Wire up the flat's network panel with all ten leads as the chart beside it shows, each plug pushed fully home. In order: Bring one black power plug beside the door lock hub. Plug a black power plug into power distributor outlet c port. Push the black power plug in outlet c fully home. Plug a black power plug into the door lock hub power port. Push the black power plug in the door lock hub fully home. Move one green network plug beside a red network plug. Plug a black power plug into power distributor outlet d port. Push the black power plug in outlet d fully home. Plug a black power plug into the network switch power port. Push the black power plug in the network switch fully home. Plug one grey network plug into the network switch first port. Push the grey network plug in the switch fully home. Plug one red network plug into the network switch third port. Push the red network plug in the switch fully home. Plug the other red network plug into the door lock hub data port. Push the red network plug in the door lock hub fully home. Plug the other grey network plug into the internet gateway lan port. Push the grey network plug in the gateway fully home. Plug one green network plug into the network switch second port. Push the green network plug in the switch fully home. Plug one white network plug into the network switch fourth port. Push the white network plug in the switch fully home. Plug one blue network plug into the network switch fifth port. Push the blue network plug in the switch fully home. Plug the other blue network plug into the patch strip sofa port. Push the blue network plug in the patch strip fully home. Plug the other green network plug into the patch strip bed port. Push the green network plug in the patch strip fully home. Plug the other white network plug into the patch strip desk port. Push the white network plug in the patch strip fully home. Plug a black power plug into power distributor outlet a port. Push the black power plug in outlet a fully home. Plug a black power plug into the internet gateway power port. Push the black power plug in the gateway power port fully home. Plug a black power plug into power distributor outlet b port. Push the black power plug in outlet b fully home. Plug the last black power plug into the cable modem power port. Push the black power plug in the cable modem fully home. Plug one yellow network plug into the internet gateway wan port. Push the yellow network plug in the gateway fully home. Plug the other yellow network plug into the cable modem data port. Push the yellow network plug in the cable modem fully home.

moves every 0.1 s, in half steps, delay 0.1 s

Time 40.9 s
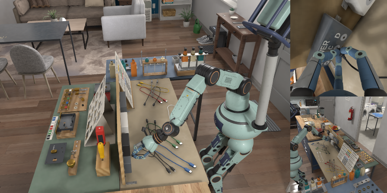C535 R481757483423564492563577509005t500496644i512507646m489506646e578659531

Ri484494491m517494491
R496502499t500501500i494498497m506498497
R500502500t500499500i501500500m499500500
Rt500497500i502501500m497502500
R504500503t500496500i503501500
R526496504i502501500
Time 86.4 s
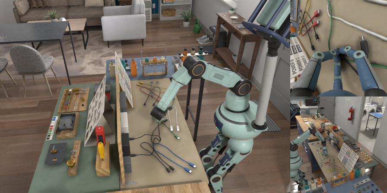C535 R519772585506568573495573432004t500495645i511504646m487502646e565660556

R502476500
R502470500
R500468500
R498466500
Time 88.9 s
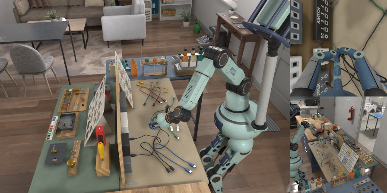C535 R505744528436565541556576467004t500495644i510505647m487502646e589640542

R473518398500440502500
R462526402500442502500
R454532415500450502500
R450536437498462502500
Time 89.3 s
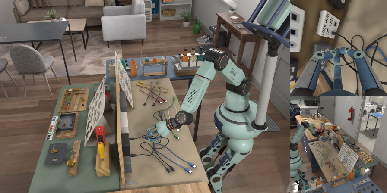C535 R499748505424564509564577495004t500495644i510505647m487502646e588642539

R452534459498476502500
R459526479498488502500
R465522490
R472516497
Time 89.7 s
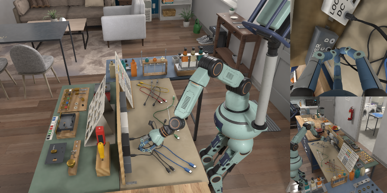C535 R488755494423563494563577507004t500495644i510505647m487502646e580652536

R480510499
R490506500
Ri482490488m521494488
R500500500500498500500
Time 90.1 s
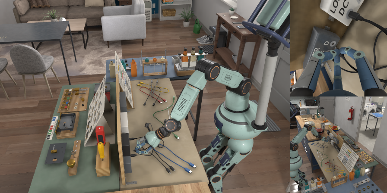C535 R484757493423563493563577507004t500495644i510505647m487502646e579654536

hold
hold
R493498503500500502500
R487498504499500504500
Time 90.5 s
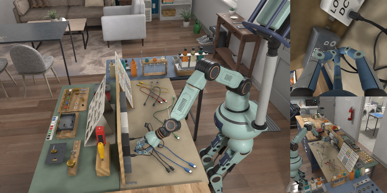C535 R484757493423563493563577508004t500495644i511505646m487502646e579654536

R487498502
R488500500
R490500500
R492500499
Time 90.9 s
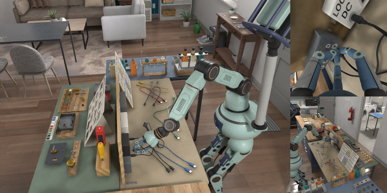C535 R482757494422562492562578507004t500495644i511505646m487502646e578655536

R492500499
R492500499
R492500499t500505497i480494488
R490502498i480494489m520493489
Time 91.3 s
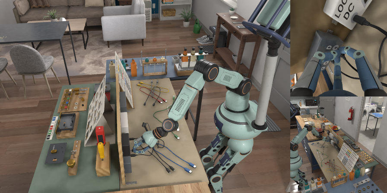C535 R480757494422562492562578507001t500498643i511503646m488502646e577656536

R490502500i480495489
R488502500t500504498
hold
Rt500505497m520495489
